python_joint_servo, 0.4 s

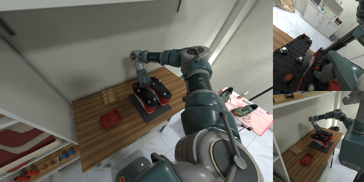R joints 95 50 -112 74 -66 108 26, 483 -327 193, -1 1 -100, -100 6 1, 3, tips 16 34 124, 16 60 125, 7 44 64, -10 41 57, -22 42 52. Torso joints 720. Base. Head -30 49. Camera 122 -45 678, 56 -33 -76, -50 -87 0
arm.servo_j([1.664, 0.875, -1.946, 1.297, -1.145, 1.881, 0.456])
arm.gripper.move(0.003)
arm.move_thumb(0.016, 0.034, 0.124)
arm.move_index(0.016, 0.060, 0.125)
arm.move_middle(0.007, 0.044, 0.064)
arm.move_ring(-0.010, 0.041, 0.057)
arm.move_little(-0.022, 0.042, 0.052)
torso.move(0.720)
base.move(0.000, 0.000, 0.000)
head.move(-0.525, 0.855)

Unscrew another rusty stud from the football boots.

arm.servo_j([1.757, 0.874, -2.040, 1.628, -1.578, 1.880, -0.166])
arm.gripper.move(0.000)
arm.move_thumb(0.017, 0.050, 0.119)
arm.move_index(0.019, 0.045, 0.119)
arm.move_middle(0.007, 0.045, 0.063)
arm.move_ring(-0.010, 0.042, 0.056)
arm.move_little(-0.021, 0.042, 0.051)
torso.move(0.719)
